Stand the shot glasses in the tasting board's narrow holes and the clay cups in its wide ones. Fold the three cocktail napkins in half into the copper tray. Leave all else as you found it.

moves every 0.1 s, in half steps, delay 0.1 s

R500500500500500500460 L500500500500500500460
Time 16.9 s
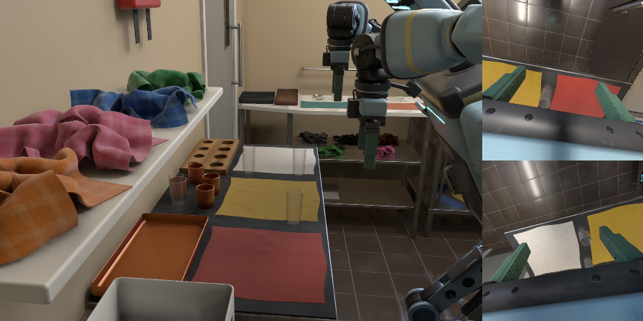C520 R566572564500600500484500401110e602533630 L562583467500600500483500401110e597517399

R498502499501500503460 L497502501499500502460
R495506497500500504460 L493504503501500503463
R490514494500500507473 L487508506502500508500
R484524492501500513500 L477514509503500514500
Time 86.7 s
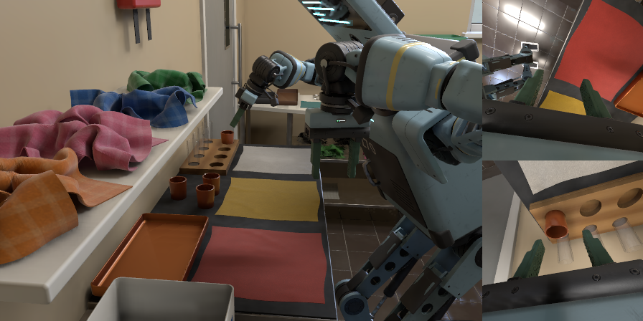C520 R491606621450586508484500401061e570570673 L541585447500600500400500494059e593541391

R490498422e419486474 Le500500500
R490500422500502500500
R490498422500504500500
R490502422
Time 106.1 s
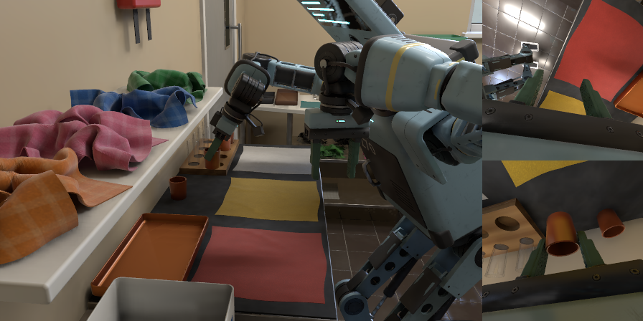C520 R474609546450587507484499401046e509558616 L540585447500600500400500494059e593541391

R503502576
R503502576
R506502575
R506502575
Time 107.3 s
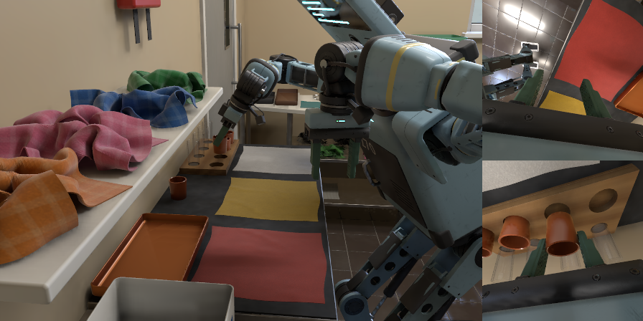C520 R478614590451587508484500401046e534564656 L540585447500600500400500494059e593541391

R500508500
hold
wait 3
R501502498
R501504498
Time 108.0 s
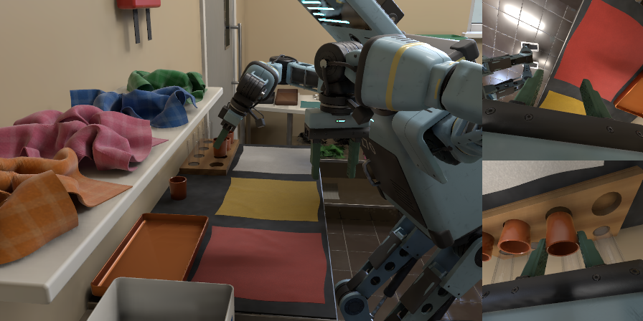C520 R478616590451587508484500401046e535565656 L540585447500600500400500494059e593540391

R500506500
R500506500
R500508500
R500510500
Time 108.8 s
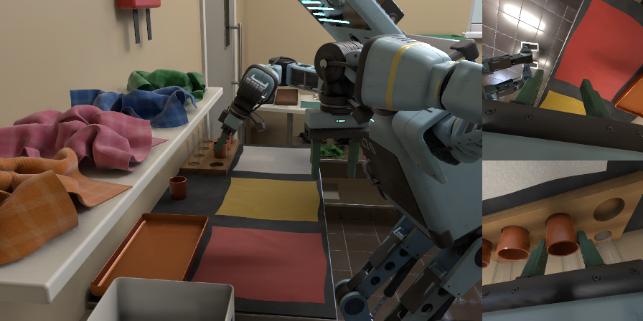C520 R478619590450587508484500401046e534566656 L540585447500600500400500494059e593540391

R500514500
R497514501
hold
hold
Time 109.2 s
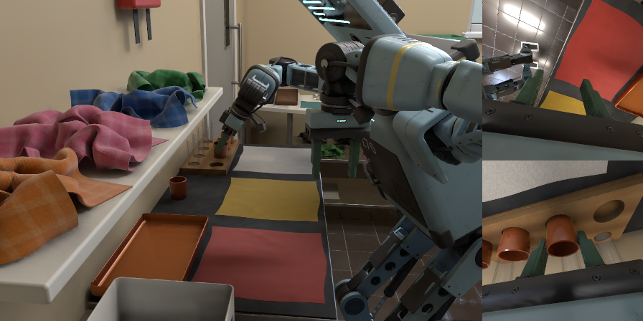C520 R478619589450586508484500401046e534566656 L541585447500600500400500494059e593540391

R496510502
R496508502
R496502502
R496496502
R496490502
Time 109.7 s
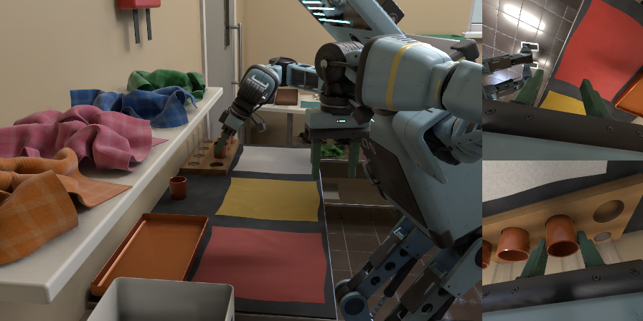C520 R478619589451587508484500401046e534566656 L540585447500600500400500494059e593541391

R497486501
R498488499
R500492500
hold
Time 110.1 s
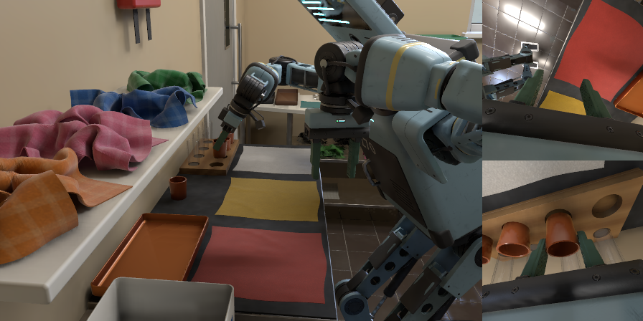C520 R478617589451587508484500401046e534566656 L540585447500600500400500494059e593540391

hold
hold
R503502499499500497500
R504502500500500493500
R503502499
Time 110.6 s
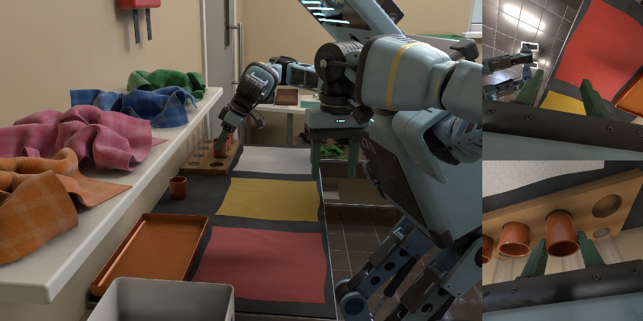C520 R478617590452587508484500401046e535565656 L540585447500600500400500494059e593540391

R501502498
R500504500
R500506500
R500508500
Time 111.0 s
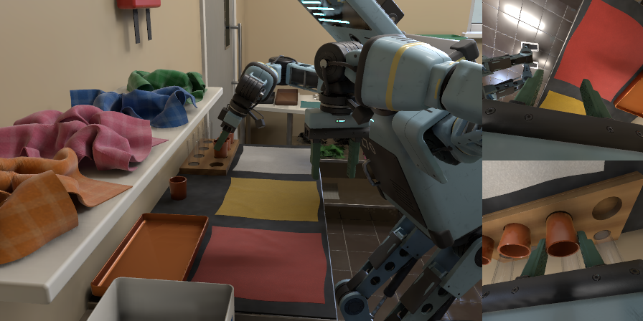C520 R478617589453588508484500401046e534565656 L540585447500600500400500494059e593540391

R500510500
R500510500
R500510500
R500510500
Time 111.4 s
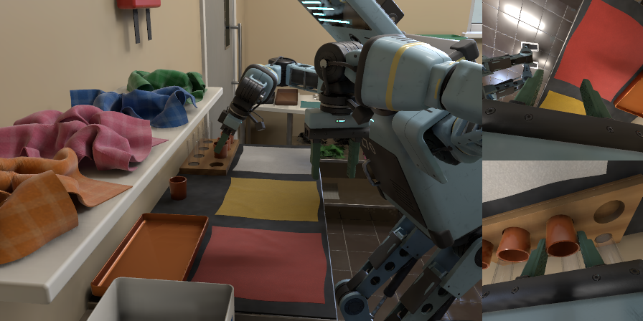C520 R478619590453588508484500401046e534566656 L540585447500600500400500494059e593540391

R500508500
hold
hold
R500500500498500499515
hold
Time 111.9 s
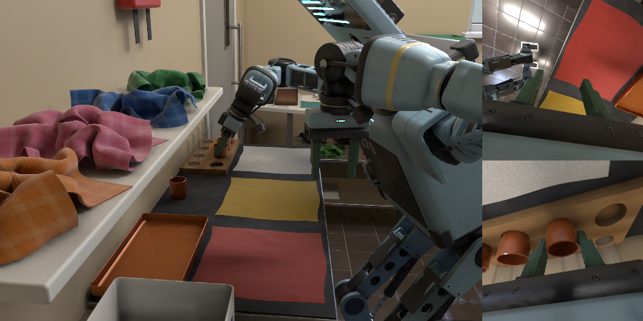C520 R478621590453588508484500401046e534567655 L540585447500600500400500494059e593540391

hold
hold
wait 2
R503494499
R507486500
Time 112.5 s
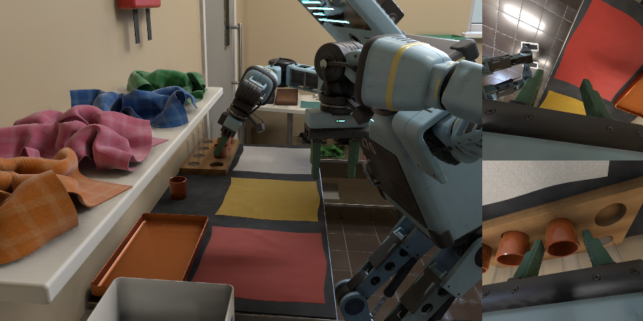C520 R478621590454588507484500401061e534567656 L540585447500600500400500494059e593540391

R513474499502500501500
R519464496
R528452494
R530442486500498500500e499470497 Le499500502
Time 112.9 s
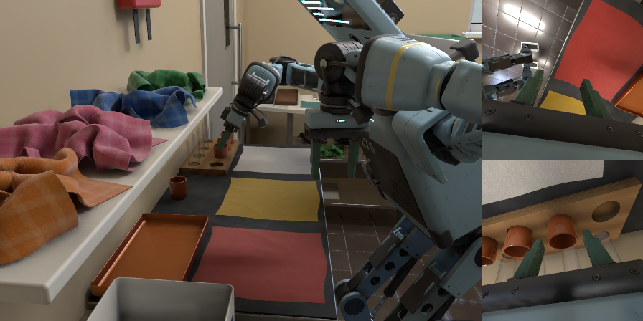C520 R481616589453588508484500401061e535565656 L540585447500600500400500494059e593540391

R517452466502498501500
R502468444502496501500
R489486431500496500500
R484496425500496500503
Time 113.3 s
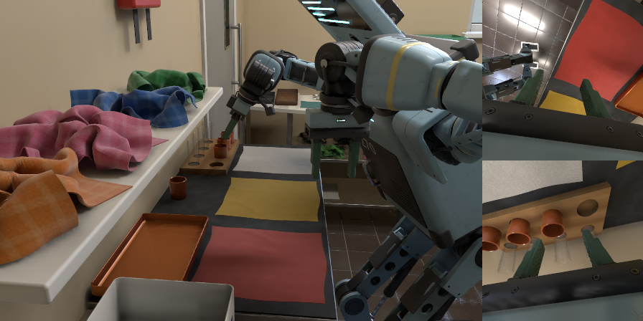C520 R485606584453588507485500401061e531559652 L541585447500600500400500494059e593541391

R481500426501496503500
R481498426501494503505
R483498427499494502500e462484437
R483500427499496502500
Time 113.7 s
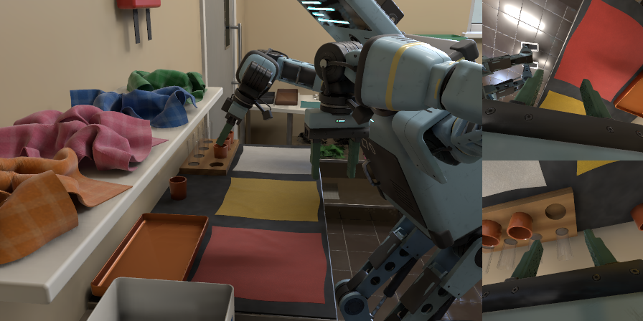C520 R481605568452587506489501401066e519557638 L540585447500600500400500494059e593540391

R480498428499496502500
R478500427499496502504
R473504431
R470506433500498500500
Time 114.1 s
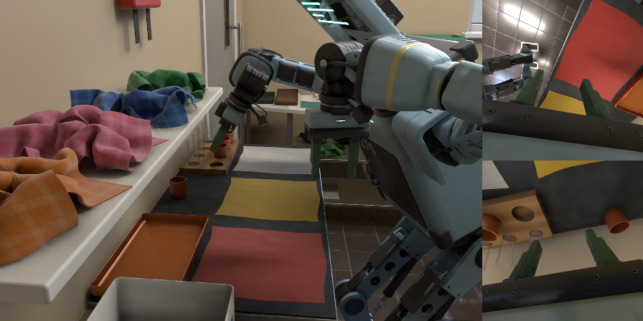C520 R476605549451587504492500400070e512555623 L540585447500600500400500494059e593541391

R467506433
R466508435499498502504
R463508436
R464508438
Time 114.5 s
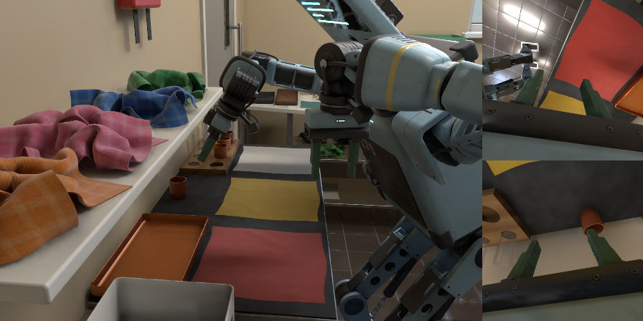C520 R469606535450587504493500400074e507556608 L540585447500600500400500494059e593541391

R470506447
R477504459
R485502471
R492502483
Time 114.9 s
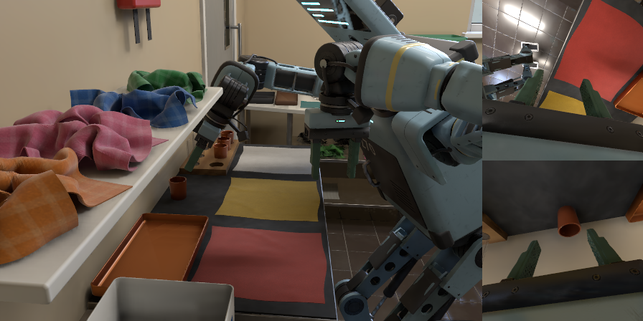C520 R462607524450587504493501400074e505558596 L540585446500600500400500494059e593541391

hold
R498500499
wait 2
R499502502
R497506501
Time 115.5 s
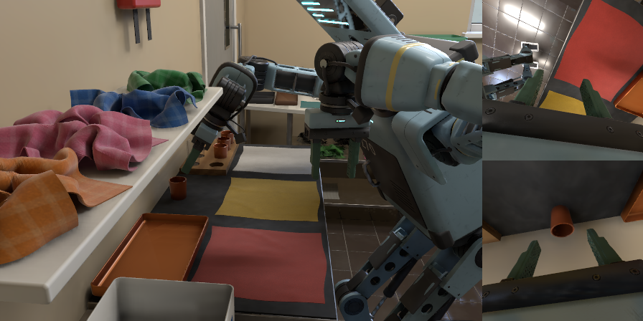C520 R461608521450586504493500400074e505558593 L540585447500600500400500494059e593541391

R492510502
R489514502
R486522503500502500500
R484528502
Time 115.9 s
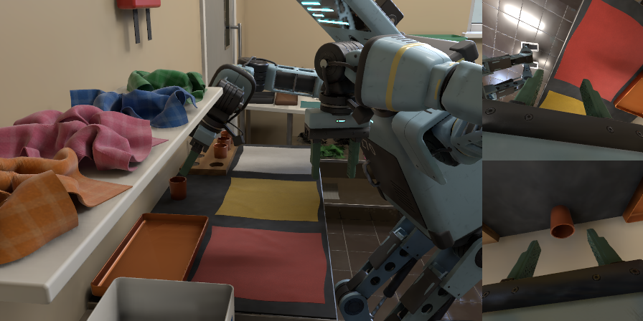C520 R459610521450586503494500400074e505559593 L540585447500600500400500494059e593541391

R484528502
R483528501
R483528501
R486528500
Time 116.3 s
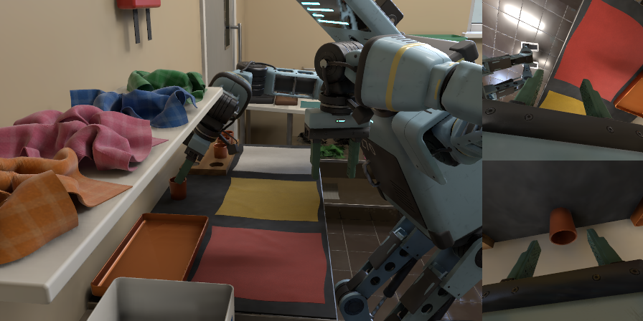C520 R456616522450586504493500400074e504563593 L540585447500600500400500494059e593541391

R487522501
R490518501
R493512500
R496508500
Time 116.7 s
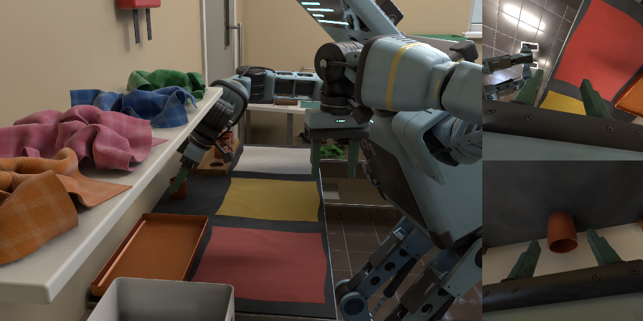C520 R453621522450586504493500400074e504566592 L540585447500600500400500494059e593541391

hold
hold
hold
R500500500500500500492
hold
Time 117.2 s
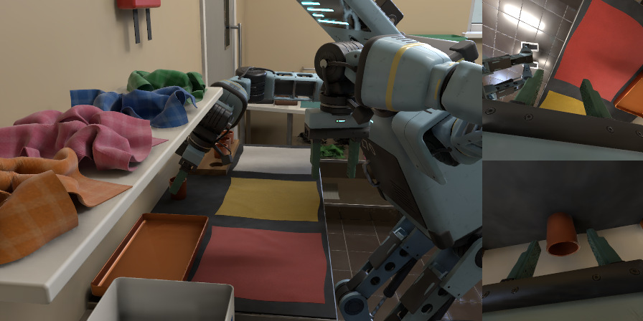C520 R452622522450586504493500400074e504566592 L540585447500600500400500494059e593541391

R500500500500500500492
R500500500500500500492
R500500500500500500492
R500500500500500500492
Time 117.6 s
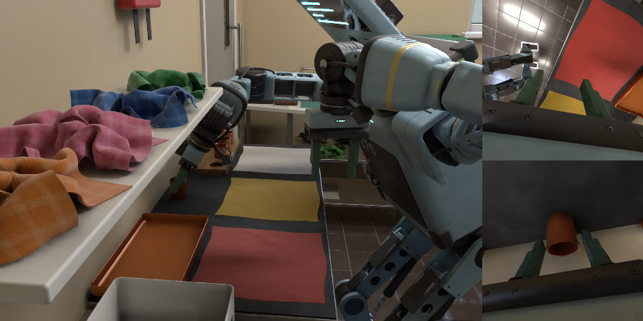C520 R452622522450586504493500400058e504566592 L540585447500600500400500494059e593541391

R500500500500500500492
R500500500500500500492
hold
R500500500500500500492
R500500500500500500492
hold
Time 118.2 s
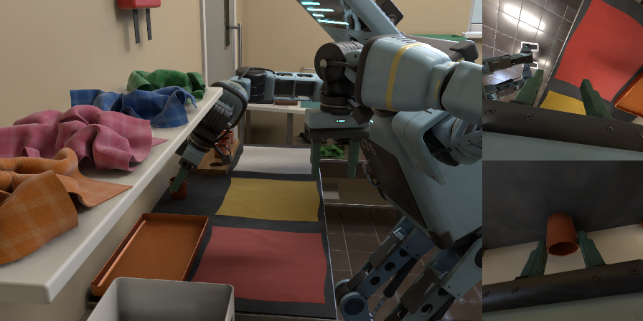C520 R452622522450586504493500400047e504566592 L540585447500600500400500494059e593541391

hold
R500494500
R500484500
R500470500
R502460504
R509452515
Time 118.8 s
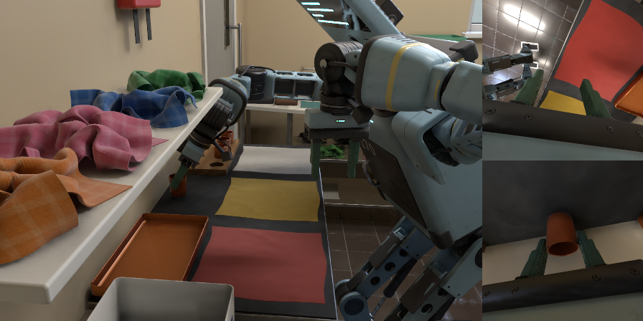C520 R452619522450586504493500400047e504564592 L540585447500600500400500494059e593541391

R519452529498502499500
R530470546498506499500
R539490558501506498500
R541498562501504498500
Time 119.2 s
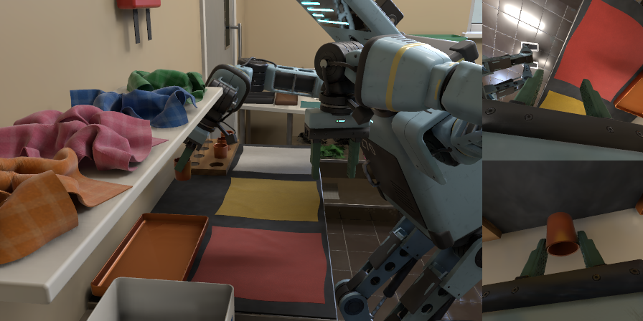C520 R455610526450586504492499400047e505560599 L540585446500600500400500494059e593541391

R541500562500506500500
R539502561500506500500
R539502561501506498500e517492559
R538500563
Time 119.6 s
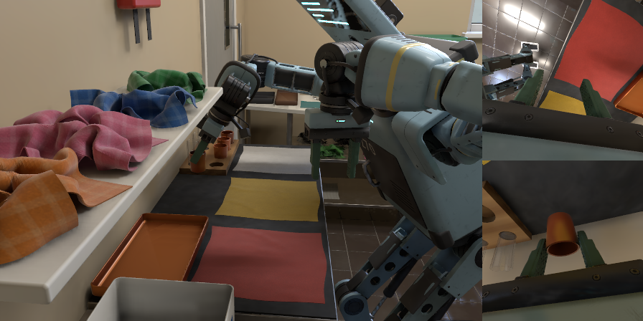C520 R465610541450586506487499401047e508559613 L540585447500600500400500494059e593541391

R534500565500504500500
R527504569
R518502571
R513502572
